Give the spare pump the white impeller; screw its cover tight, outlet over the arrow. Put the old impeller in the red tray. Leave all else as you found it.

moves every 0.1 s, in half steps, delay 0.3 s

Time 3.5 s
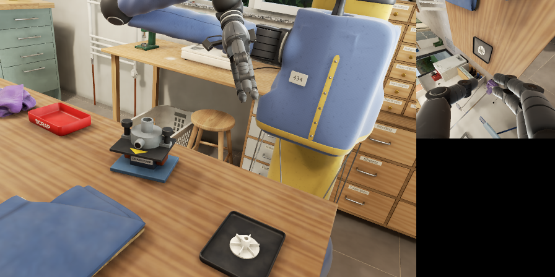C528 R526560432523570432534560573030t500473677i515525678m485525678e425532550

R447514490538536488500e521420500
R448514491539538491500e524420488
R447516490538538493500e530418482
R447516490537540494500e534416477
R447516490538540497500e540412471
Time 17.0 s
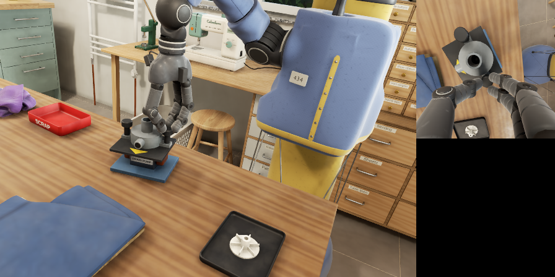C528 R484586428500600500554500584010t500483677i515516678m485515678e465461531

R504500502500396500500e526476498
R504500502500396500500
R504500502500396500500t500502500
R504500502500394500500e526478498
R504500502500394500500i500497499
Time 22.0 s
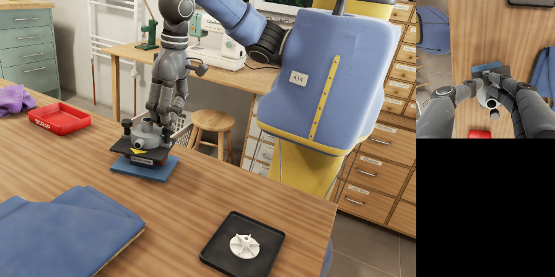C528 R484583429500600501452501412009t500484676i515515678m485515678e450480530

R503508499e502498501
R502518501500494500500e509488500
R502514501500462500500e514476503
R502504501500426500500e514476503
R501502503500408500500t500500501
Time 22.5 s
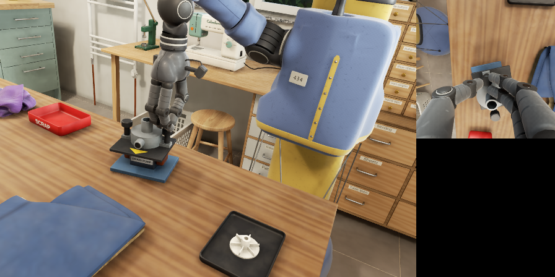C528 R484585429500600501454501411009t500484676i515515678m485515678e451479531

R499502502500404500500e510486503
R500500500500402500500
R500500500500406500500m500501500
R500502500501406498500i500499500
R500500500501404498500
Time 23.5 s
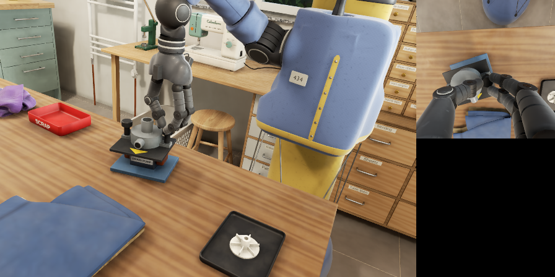C528 R483585429500600500592500460010t500483677i515516678m485515678e458470532

R503500499500396500500e517482498
R504500497500396500500
R503500499500396500500e520480497
R503500499500396500500t500501500i500497499
R503500499500396500500e522478496
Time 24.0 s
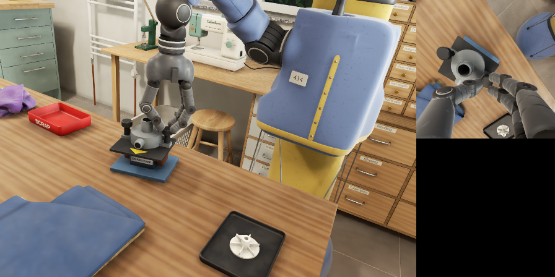C528 R483585428500600500587500549010t500483677i515516678m485515678e463464531

R504500500500398500500
R504500500500396500500
R504500500500396500500i500497499e525480495
R504500500500396500500
R504500502500398500500e527478496
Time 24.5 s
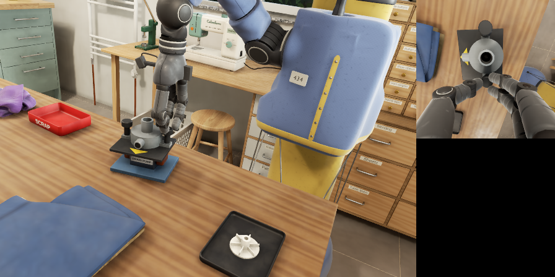C528 R484585428500600500512500599010t500483677i515516678m485515678e469458531

R504500502500398500500i500497499
R504500502500396500500e528478494
R504500502500396500500
R503500504500398500500
R503500504501400498500t500502499e505496498
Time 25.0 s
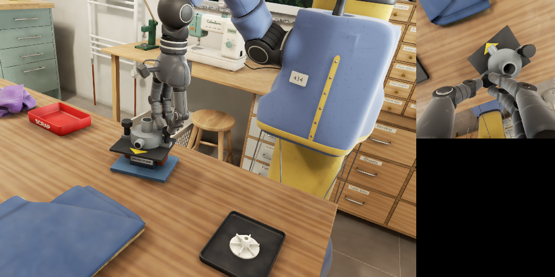C528 R484585428500600500427500568010t500483677i515515678m485515678e477451530

R503500504501402498500e494504499
R503500504500402500500e491506500
R503500504500420500500i500499500e487512500
R503500504500450500500t500503499e473522499
R502494501500484500500i500499500e462528503
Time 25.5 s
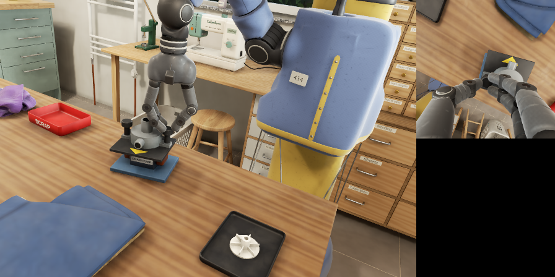C528 R485585428501600500400501494010t500482677i515514678m485515678e480448530

R502482501500510500500m500500499e458532507
R504480500500542500500e440552507
R505488498500576500500t500500501i500501500e439558500
R504496497500596500500t500499500
R502498496501602503500t500499500m500500501
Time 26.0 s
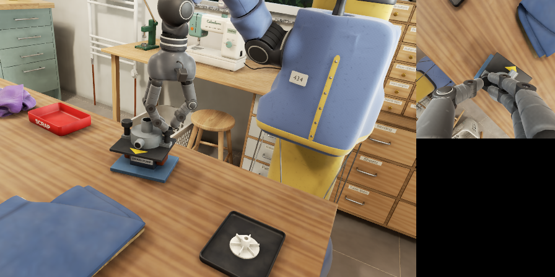C528 R485583429501600500403500476007t500485676i515514678m485515678e471455533

R504496497501602503500t500499500
R504496497499602502500e478526495
R501498498500602500500
R500498500500602500500e480526496
R500500500499602502500
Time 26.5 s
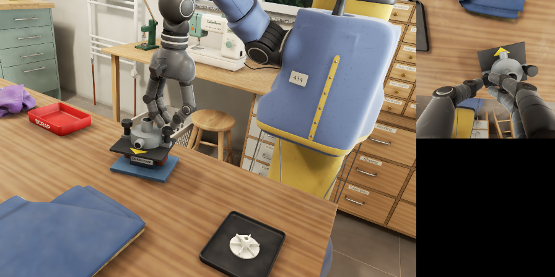C528 R485583428500600500422500562009t500484676i515515678m485515678e462464532

R503498499499602502500e481524497
R500496500500602500500
R500496500500602500500e482522495
R499498502499602502500
R502498501499602502500
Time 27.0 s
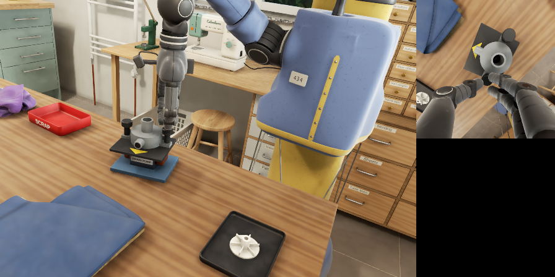C528 R484583428500600500504500600009t500484676i515515678m485515678e457470531

R501500503500602500500e484524496
R501498503500600500500
R501496503499598502500
R501496503499598502500e487522495
R503498504500598500500
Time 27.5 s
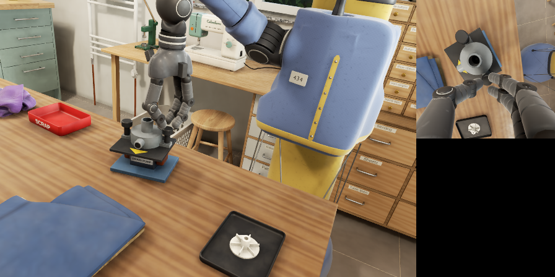C528 R483583428500600500582500557009t500484676i515515678m485515678e453475531

R505496503500596500500e491516495
R503498504500596500500
R504498502500596500500
R504498502500594500500e488518496
R504498502500590500500e503498499
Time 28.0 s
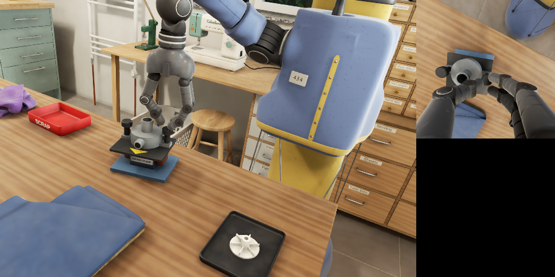C528 R483583429500600500596500472009t500484676i515515678m485515678e450480531

R505496503499590502500e510484503
R505496503499590502500
R505496503500590500500e494510499
R504500502500594500500
R504498500500596500500e490516497
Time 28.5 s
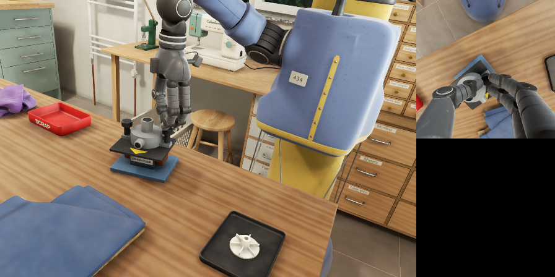C528 R484582429500600500543500410009t500484676i515515678m485515678e450480531

R506496501499594502500e495508497
R506496501499586502500e508488502
R504498500500556500500
R503496499500522500500
hold
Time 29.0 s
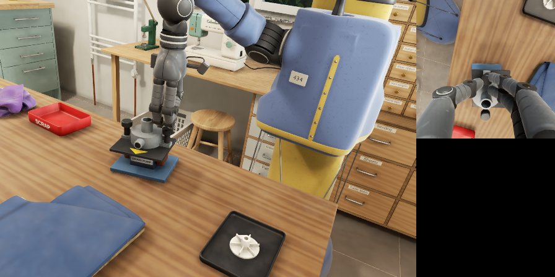C528 R484583429500600500461500408009t500484676i515515678m485515678e450481531

hold
R504510502e502496501
R504520502500494500500e509486500
R504514502500462500500e515476501
R502502501500428500500e516476504
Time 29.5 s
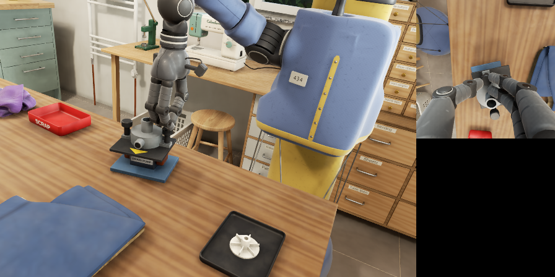C528 R484583429500600500452500412009t500484676i515515678m485515678e450480531

R499502502500408500500
R499502502501402498500e510486503
R500500500501402498500
R500502500500406500500e501500498
R500502500500408500500
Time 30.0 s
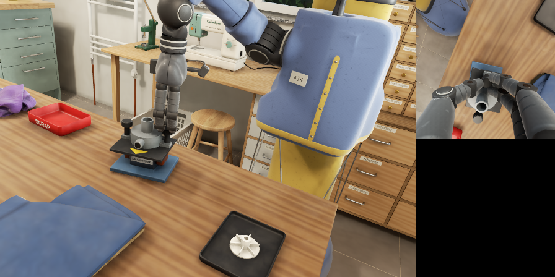C528 R484585429500600500512500401009t500484676i515515678m485515678e455473531

R500502500500406500500
R501502498500402500500i500499500e511486497
R501500498502400501500
R501500498502402501500e516482495
R501502498500400500500i500498500m500501500
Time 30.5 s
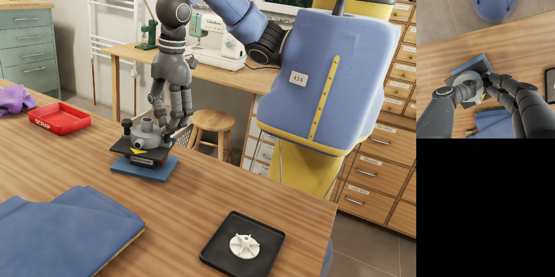C528 R483585429500600500583500444010t500483676i515516678m485515678e457471532

R503502499500396500500t500500501e516482499
R503500499500396500500i500497500
R503500499500398500500e521480495
R503502499500396500500
R504502500500396500500i500496499e521480495
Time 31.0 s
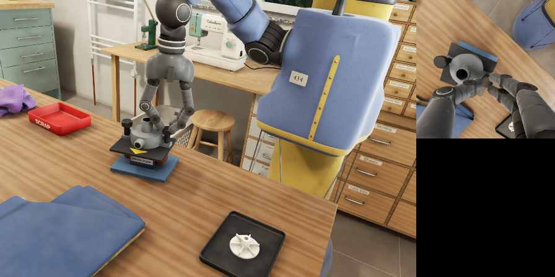C528 R483585428500600500595500531010t500483677i515517679m485515678e462465531

R504502500500396500500t500499500
R503502499500396500500e523480494
R503502499500396500500
R504502500500396500500
R504502502500396500500t500500499i500496498e525478495
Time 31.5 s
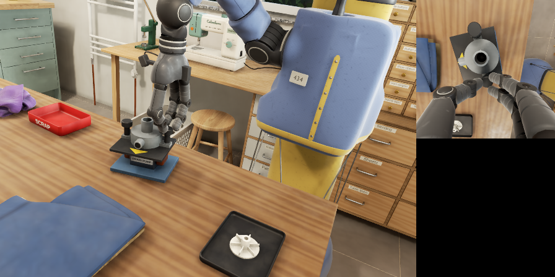C528 R484585428500600500531500595010t500483677i515516679m485515678e468458531

R504500502500396500500
R504500502500396500500
R504500502500396500500t500501500e528480494
R505500503500396500500i500498500
R505500503500398500500t500504499i500498500m500498500
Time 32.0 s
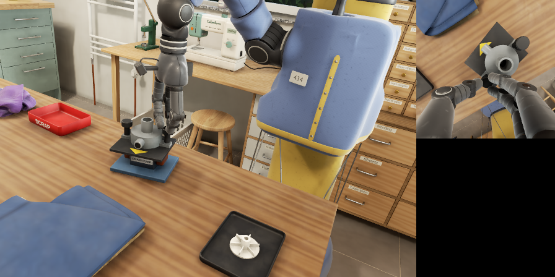C528 R484585428500600500450500586010t500482676i515515678m485515678e474453530

R503500504501400498500t500505498i500498499m500497499e504498497
R503500504501400498500i500497499m500496499e492506498
R503500504500400500500e491508500
R503500504500420500500e487512500
R503500504500450500500e473522499
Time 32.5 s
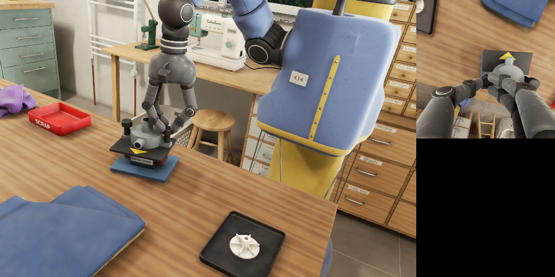C528 R485585428501600500400501503009t500483676i515514678m485515678e480448530

R504494502500482500500e462528503
R504482502500508500500e458532507
R504480500500542500500e439552504
R505486498500576500500t500501500m500498499e439558500
R502496496500596500500t500497502i500503501m500503501
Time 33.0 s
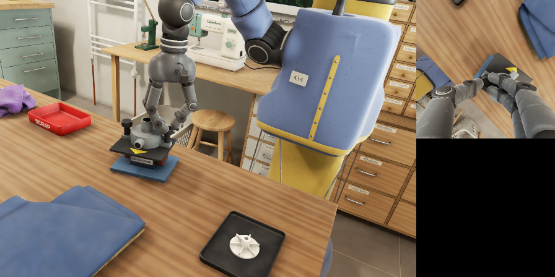C528 R484584429500600500405500468005t500486675i515514678m485514678e474452532

R502498496502600501500
R504498497501602503500
R503498499499602502500e478524495
R501498498499602502500
R501496498500602500500
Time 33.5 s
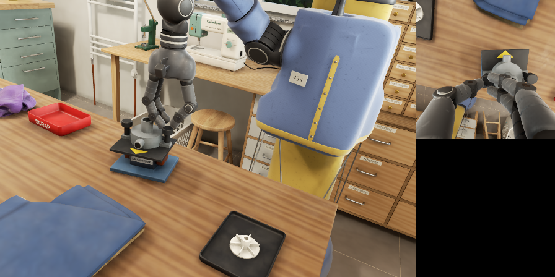C528 R485582428500600500412500547008t500484676i515515678m485515678e463463532

R501498498500602500500e480528496
R500498500499600502500
R501496503499602502500
R502498501499602502500e482522495
R500498500500602500500
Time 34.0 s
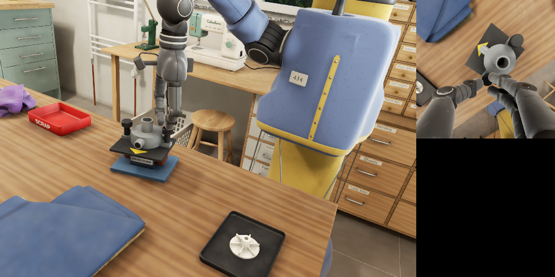C528 R484583428500600500486500599008t500484677i515515678m485515678e458469532

R502498501500602500500e485522494
R501498503500602500500
R501496503499602502500e486522497
R501496503499602502500
R502498501500600500500e487520495
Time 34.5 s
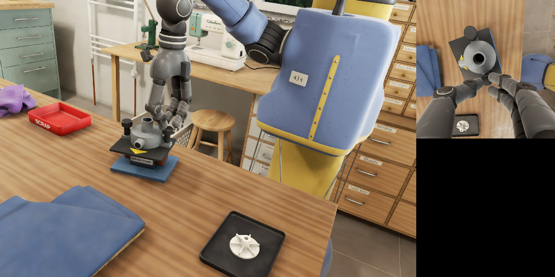C528 R483583428500600500571500570008t500484677i515515678m485515678e454475531

R501500503500598500500
R504498502500596500500
R504498505500598500500e488520496
R503496504499596502500
R505496503499592502500
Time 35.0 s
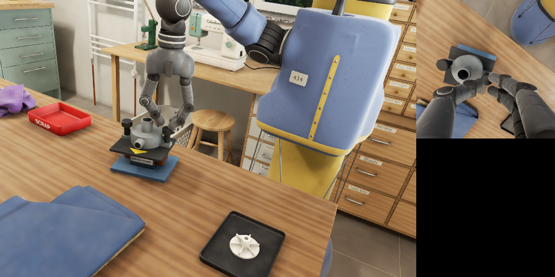C528 R483583429500600500599500487008t500484677i515515678m485515678e450480531

R505498503500590500500e501500498
R504498502500588500500e511484501
R504496502500590500500e504494500
R505496503500592500500
R504498500500594500500e488518496
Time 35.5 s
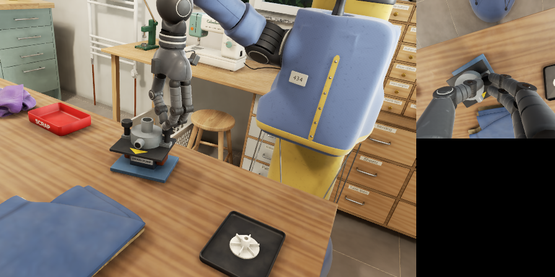C528 R483583429500600500556500417008t500484677i515515678m485515678e450480531

R504498500499594502500
R506496501499592502500e498506499
R506498501499584502500e510486503
R504496500500552500500
R504496500500520500500
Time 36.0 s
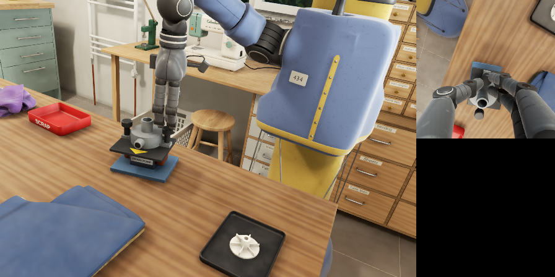C528 R484583429500600500474500403008t500484677i515515678m485515678e449482531

hold
hold
R502508501e502496501
R502518501500494500500e508488502
R502514501500462500500e515476501
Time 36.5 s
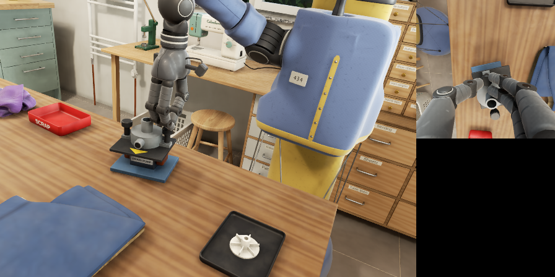C528 R484583429500600500452501412008t500484677i515515678m485515678e450480531

R502504501500428500500e514476503
R501502503500408500500t500499500
R499502502500402500500e510488503
R500502500500402500500
R500500500500406500500t500499501
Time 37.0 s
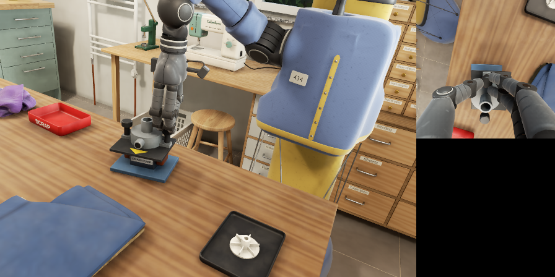C528 R484585429500600500493500400009t500484676i515516678m485515678e454474531

R500500500501408498500
R500502500501406498500
R500502500500402500500
R501500498500400500500i500499499e514486496
R501500498502400501500
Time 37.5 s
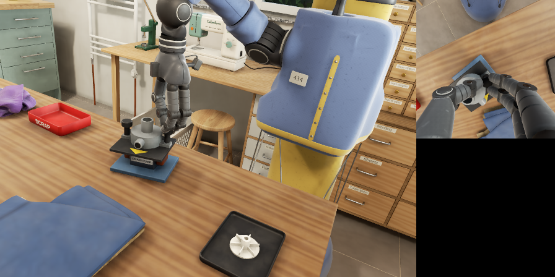C528 R483585429501600500571500430009t500483677i515516678m485515678e456471532

R501502498502400501500e516482495
R501502498500398500500
R503500499500398500500i500498499e516482499
R503500499500396500500i500497500
R503500499500396500500e521478495
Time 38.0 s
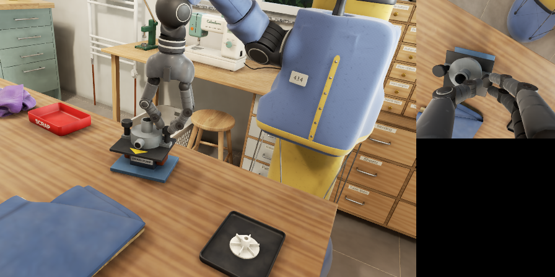C528 R483585428500600500599500513010t500483677i515517678m485516678e461466531

R503500499500396500500i500497500
R504502500500396500500e522478496
R504502500500396500500i500497499
R504500500500396500500i500497499
R504502500500398500500e525480495
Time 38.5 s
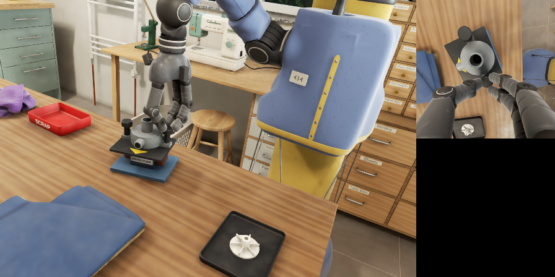C528 R484585428500600500548500588010t500483677i515516678m485515678e467459531

R504500500500396500500
R504500502500396500500
R504502502500396500500e526480493
R504500502500396500500
R504500502500396500500t500501499
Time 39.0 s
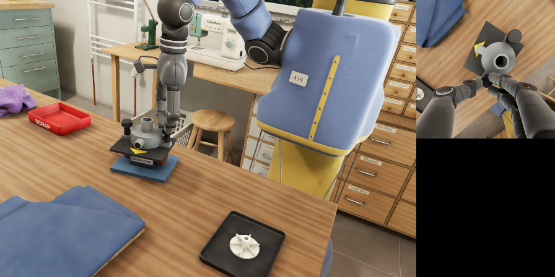C528 R484585428500600500458500591010t500483677i515515678m485515678e474453531

R503502504500398500500
R503500504500400500500e506496497
R503500504501402498500e495504497
R503502504501402498500t500502500e492506498
R503500504500420500500t500503500e487512500
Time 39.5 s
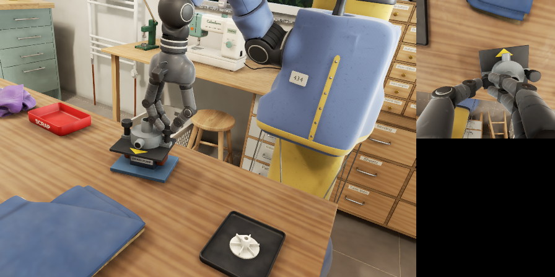C528 R485585428500600500402500521010t500482677i515514678m485515678e481448530

R504500502500448500500i500499500e473522499
R502494501500482500500e462530503
R502482501500510500500e459532505
R504482500500542500500e439552504
R505488498502574501500i500501500e439558500
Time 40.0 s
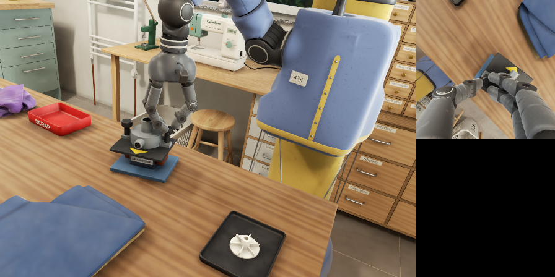C528 R485584429501600500406500465010t500483677i515514678m485515678e476451531

R501496498501594503500t500499500e455546495
R502496496499600502500
R505496498499600502500
R503498499500600500500e480524494
R501498498500600500500
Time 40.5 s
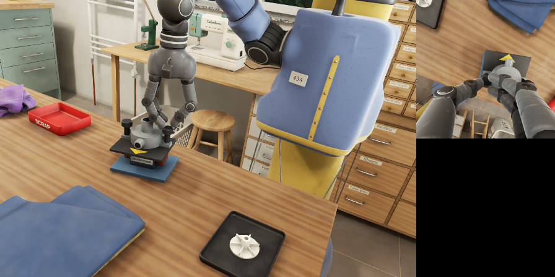C528 R484582428500600499404500530008t500484677i515515678m485515678e464462533

R501498498499602502500
R501498498499602502500e480526494
R501498498500600500500
R500496500500600500500
R500498500500600500500e482522495
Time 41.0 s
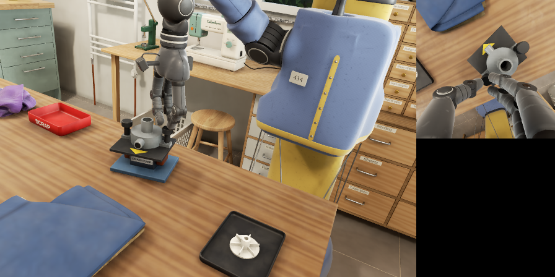C528 R484582428500600499466501594009t500484677i515515678m485515678e459468532

R499498502499600502500
R502496501499600502500
R503498504500602500500e485524494
R501498503500600500500
R501498503500600500500
